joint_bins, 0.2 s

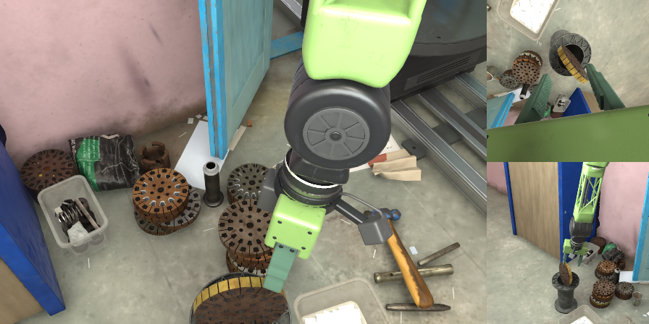R joints -5 67 104 79 -5 7, 874 54 351, 18 -8 -98, 97 16 17, 62. Torso joints 427. Camera 1135 138 880, -56 -29 -78, -47 88 0

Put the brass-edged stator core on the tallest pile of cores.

124 131 129 100 111 136 143 128
